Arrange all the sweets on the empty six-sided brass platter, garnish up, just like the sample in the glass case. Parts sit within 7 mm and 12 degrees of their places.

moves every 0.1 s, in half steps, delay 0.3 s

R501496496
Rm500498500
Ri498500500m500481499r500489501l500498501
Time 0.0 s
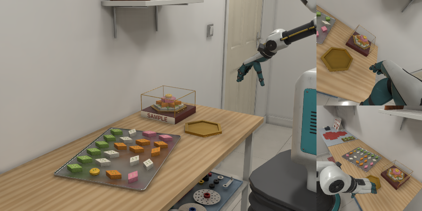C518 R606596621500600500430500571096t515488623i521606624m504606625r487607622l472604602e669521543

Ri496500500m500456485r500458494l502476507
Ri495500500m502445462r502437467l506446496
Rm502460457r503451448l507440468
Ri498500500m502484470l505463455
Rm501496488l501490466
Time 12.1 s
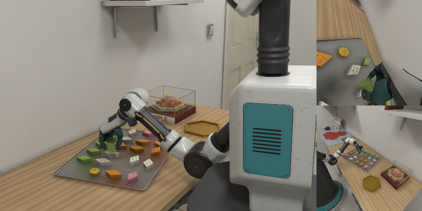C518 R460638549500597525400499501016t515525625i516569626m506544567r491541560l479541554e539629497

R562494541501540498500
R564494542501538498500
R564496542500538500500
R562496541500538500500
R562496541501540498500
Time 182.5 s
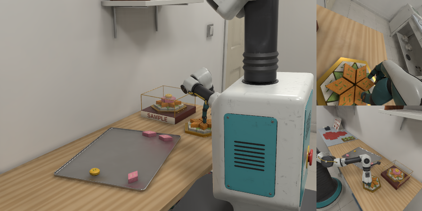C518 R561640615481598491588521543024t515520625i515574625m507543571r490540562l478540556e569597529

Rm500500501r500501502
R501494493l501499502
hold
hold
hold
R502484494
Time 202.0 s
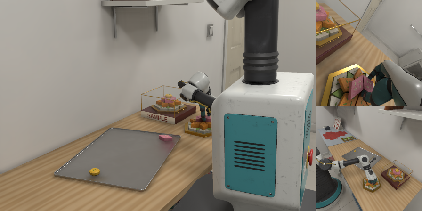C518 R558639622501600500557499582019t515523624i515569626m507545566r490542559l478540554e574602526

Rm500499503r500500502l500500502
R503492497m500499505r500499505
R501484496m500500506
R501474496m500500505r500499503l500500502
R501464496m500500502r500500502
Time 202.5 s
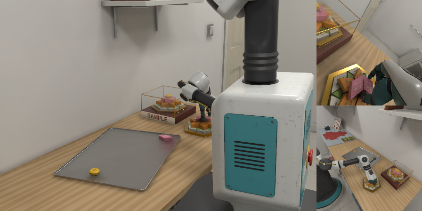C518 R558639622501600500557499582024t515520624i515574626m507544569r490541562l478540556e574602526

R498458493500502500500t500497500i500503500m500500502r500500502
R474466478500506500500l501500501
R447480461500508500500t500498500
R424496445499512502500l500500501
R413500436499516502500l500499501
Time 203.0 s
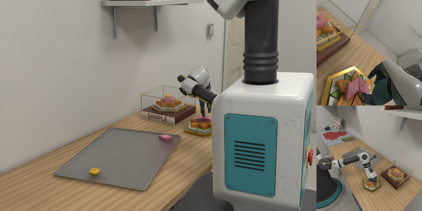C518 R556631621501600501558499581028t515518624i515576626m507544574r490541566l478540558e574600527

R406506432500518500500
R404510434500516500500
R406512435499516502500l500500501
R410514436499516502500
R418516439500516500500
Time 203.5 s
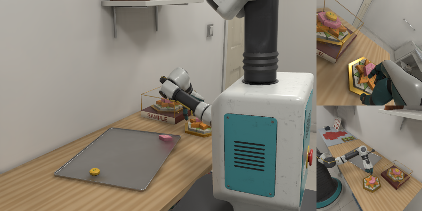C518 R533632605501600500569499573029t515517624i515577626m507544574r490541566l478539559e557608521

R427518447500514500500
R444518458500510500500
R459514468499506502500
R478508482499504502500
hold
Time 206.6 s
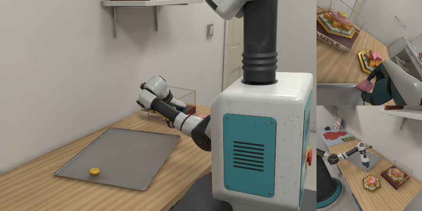C518 R524633597506600506572492569018t515523625i515566625m507544566r490541559l478541553e552613516

R579486540512484492500
R570490535511486493500
R555496525508488494500
R540502518507492495500
R521502509504496498500
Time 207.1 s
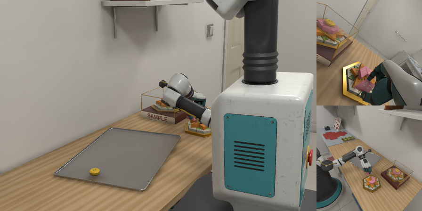C518 R546629610512598517559479578018t515523625i515566625m507544566r490541559l478541553e576610521

R507498501
hold
hold
R501510498
R501522498500498500500
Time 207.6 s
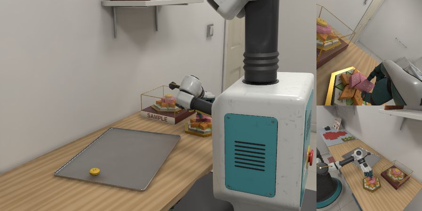C518 R553630613514597521555475580018t515523625i515566625m507544566r490541559l478541553e584607522

R500526497
R501520498
R501514498
R501506498t500505499i501495499
R501498498t500502500i500498500
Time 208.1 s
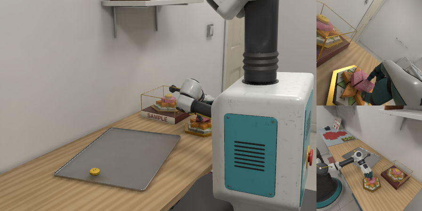C518 R553635614513597521554475580018t515523625i515566625m507544566r490541559l478541553e583609520

R503494500t500499500i500501500
R504494501t500497500i500503500
R504496501t500495500i500505500
R502496501i500506500m500499503r500500502l500499502
R502496501t500500499m500500506r500499505l500499504
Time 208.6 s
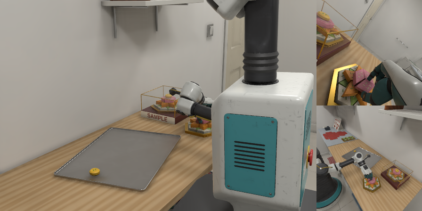C518 R553636614513597521554475580020t515521625i515568626m507544566r490541559l478541553e583609520

R503496500t500502500m499500506
Rt500502500m499500504r500499504l501499504
Rm500500503l500500502
Rl500500502
R500494497l500500501
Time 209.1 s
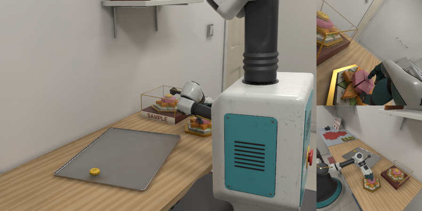C518 R554636615513597521554475580025t515519625i515574626m506543573r491540565l479539558e583609521

R500484497
R501474496r500500501
R501464496
R498460493502498501500t500496500i500504500
R478468476502490504500
R455482454501482506500
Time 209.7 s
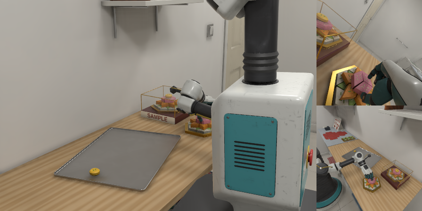C518 R554632615513597522554475580024t515520625i515574626m507543574r491540566l479539560e584608521

R434494435500474510500
R421498426500468513500t500499500
R418500424498466514500
R416502423497466513500
R416502423497466513500
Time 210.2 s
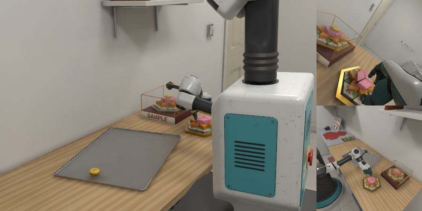C518 R543629605505597524543477587030t515516625i515578626m507544574r491540566l479539560e592606520

R416504423497466513500
R415504424496468515500
R415506424494468513500
R416504425494468513500
R416506425494466513500
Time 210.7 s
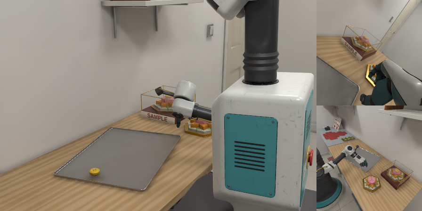C518 R520630585486597521516482597031t515515625i515578626m507544574r491540566l479539560e591615514

R415506424494466513500
R416508425494468511500
R416506425492468509500
R416508425491468511500
R416508425491468511500
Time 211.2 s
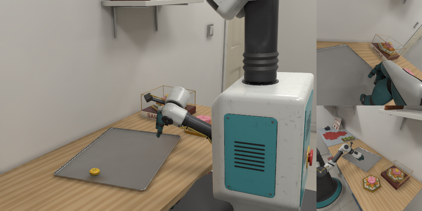C518 R497632565471595509489487599031t515515625i515578626m507544574r491540566l479539560e576629502

R418510427491468511500
R415510427490468509500
R415512427490470509500
R415510427490470509500
R418512427489470507500
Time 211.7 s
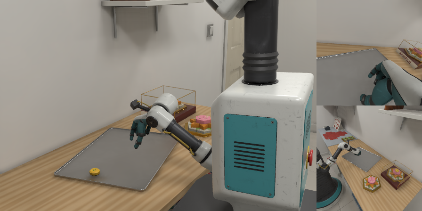C518 R474635545463592491461493592031t515515625i515578626m507544574r491540566l479539560e557637487

R424512432491472505500
R432510438491474505500
R446510452492480506500
R460508464495486503500
R481504479496492502500
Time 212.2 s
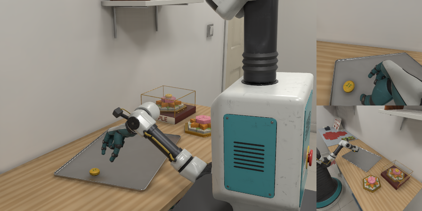C518 R452639525462588472438498579031t515515625i515578626m507544574r491540566l479539560e540636475

hold
hold
R501496498
hold
hold
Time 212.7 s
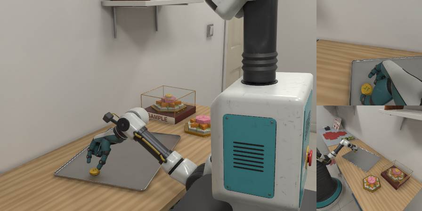C518 R445641519463586465431500572031t515515625i515578626m507544574r491540566l479539560e537636473

hold
R498498499
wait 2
R501496498
hold
R503504497
R504520495501500498500
R504530495
R501528496
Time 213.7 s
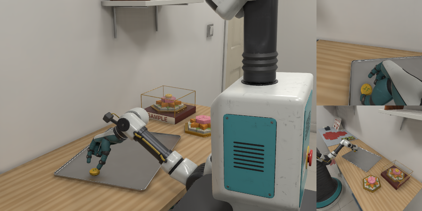C518 R445641519463586465431500573031t515515625i515578626m507544574r491540566l479539560e537636474

R500518497t500506500i500494500
R500508497
Ri500494500
Rt500505500i500494500
Rt500504500i500494500
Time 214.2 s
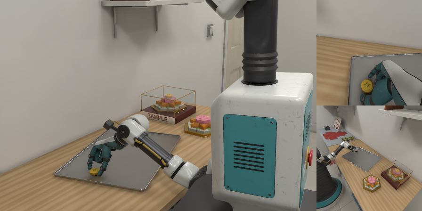C518 R446648519464586465431500573026t515518625i515575626m507544574r491540566l479539560e539637472

Rt500505500i500493500
Rt500504499i500495499m500500499r500500499l500500499
R503492497t500506498i501493498m500500497r500500497l501500497
R503484497i501494498
R501472498t501509498i501492498m500500497r500500497l501500497
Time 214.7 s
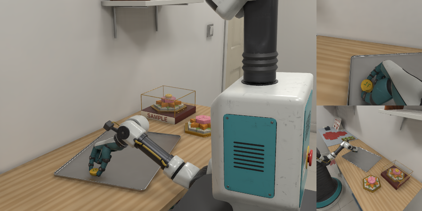C518 R446648519464586465431500573019t515522625i515569626m507544574r491540566l479539559e539637472

R498458499t501509499m500500497r500500497l500500498
R512456507503506500500
R535466527500516500500t501508499m500500497r499501498l500501498
R560476547500528500500
R574478561500536500500
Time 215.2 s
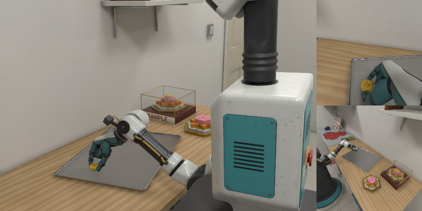C518 R446641520463587467432499574019t515523624i515569625m507544569r491540561l479539555e537636473

R580478566500538500500m500500499r500501499l500501499
R582480568500540500500
R580482566500540500500
R580484566500538500500
R580484566501538498500
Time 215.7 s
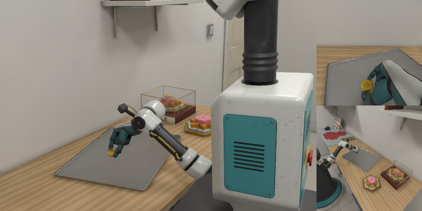C518 R465636536454586479458500591019t515523624i515569625m507544567r490541559l478541554e553638484

R580484566500540497500
R578484565498540499500
R578486565500540500500
R580486566500540500500
R577486567500540500500
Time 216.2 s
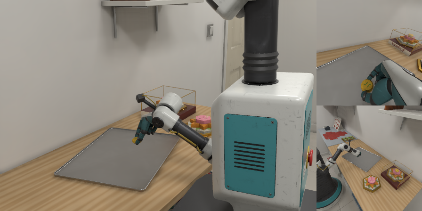C518 R486633556450587496493501600019t515523624i515569625m507544567r490541559l478541553e573632499

R577486567501540498500
R579488568501540498500
R577488567500538500500
R577488567500540500500
R577488567500540500500
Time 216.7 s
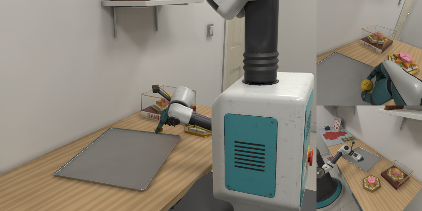C518 R509630577453587516533500594019t515523624i515569625m507544567r490541559l478541553e593616513

R577490567500540500500
R579490568500540500500
R577490567498540499500
R577490567498540499500
R577492570500540500500
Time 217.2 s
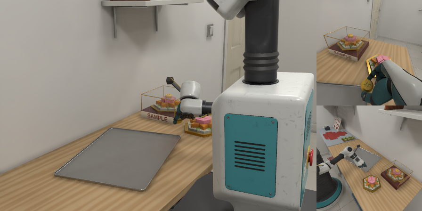C518 R528628594460586530562501579019t515523624i515569625m507544567r490541559l478541553e604593523

R576492565501538498500
R568496559501536498500
R557500547501530498500
R543504536501522498500
R526502522501514498500
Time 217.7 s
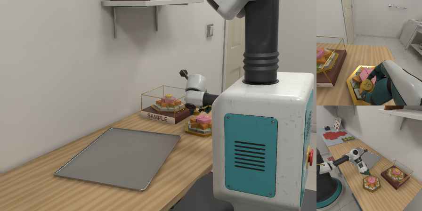C518 R548627613473587542585501553019t515523624i515569625m507544567r490541559l478541553e598595524

R512498507
hold
hold
hold
hold
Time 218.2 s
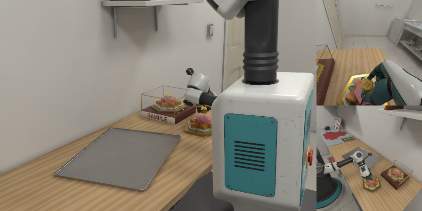C518 R555628619478587544590501543019t515523624i515569625m507544567r490541559l478541553e593600524

R498510499500502503500
R500522500499502504500
R498526499
R500520497
R500512497
R501506496t500506499i501494499
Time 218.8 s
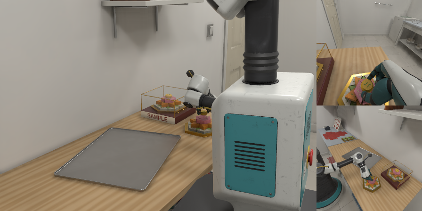C518 R554632619477587544591503542019t515523624i515569625m507544567r490541559l478541553e591602523

R500498497t500502500i500498500
Rt500499500i500501500
Rt500497500i500503500
Rt500495500i500505500
Rt500495500i500506500m500500503r500500502l500500502
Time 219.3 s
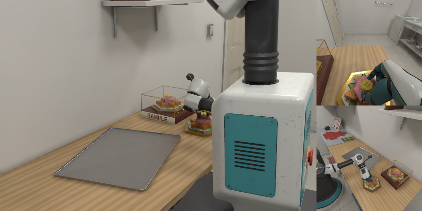C518 R554635619477587544591502542020t515522625i515570626m507544567r490541559l478541553e591603522

Rt500498500m500500505r500498503
Ri500502500m499500506r500498503l501498503
Rr500499503l501498503
R501494496i500499500m500500502l500498503
Rm500500501r500500502l500500502
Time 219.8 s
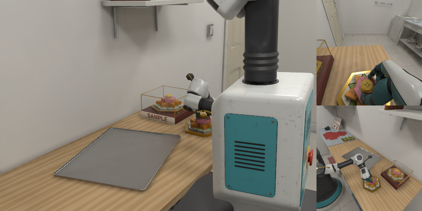C518 R554635619477587544591503542028t515517625i515576626m507544571r490540562l478540556e591603522

Rm500500501l500500502
Rr500501501
Rr500501501
hold
R500490497
R500480497
R503468497
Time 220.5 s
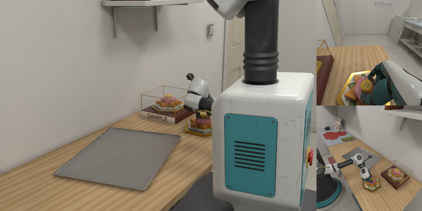C518 R554634619477587544591503542027t515517625i515576626m506543574r490540566l479539560e591603522

R503460497
R503450505499500502500t500499500i500501500
R508438522
R516426540
R523416553
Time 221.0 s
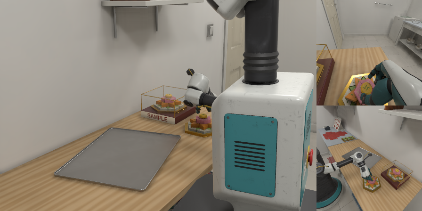C518 R554627620477587544591503542028t515517625i515576626m506543574r490540566l479539560e592599524

R531414557
R536418556
R540424552
R544434544
R545450537
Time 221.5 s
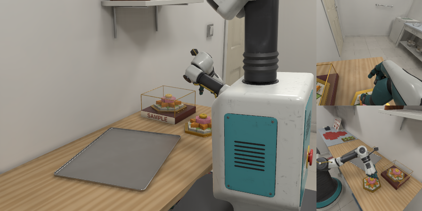C518 R561606634476587543591504542029t515517625i515577626m506543574r490540566l479539560e578592530

R539476525
R528494513
hold
R504496498
hold
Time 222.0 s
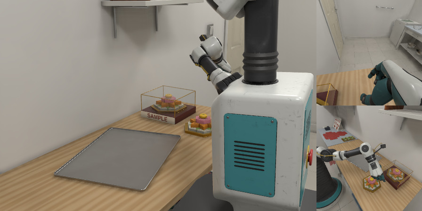C518 R571597644476587543591504542029t515517625i515577626m506543574r490540566l479539560e567580534

R501496493
hold
hold
hold
hold
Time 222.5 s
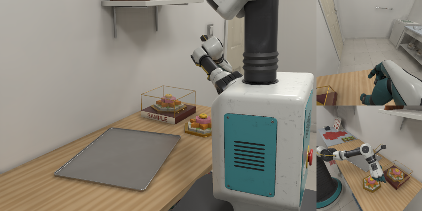C518 R571597644477587544591503542029t515517625i515577626m506543574r490540566l479539560e567580534

R504496493
hold
hold
hold
hold
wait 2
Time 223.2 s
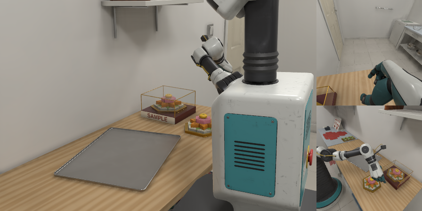C518 R572597644477587544591503542029t515517625i515577626m506543574r490540566l479539560e567580534

hold
hold
hold
hold
hold
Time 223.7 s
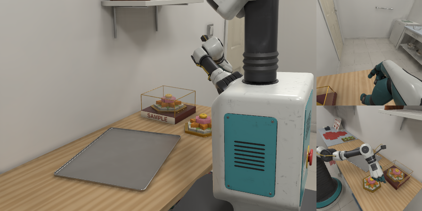C518 R572597644477587544591503542029t515517625i515577626m506543574r490540566l479539560e567580534

hold
hold
hold
hold
hold
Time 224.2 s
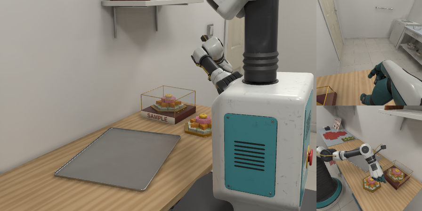C518 R572597644477587544591503542029t515517625i515577626m506543574r490540566l479539560e567580534

done
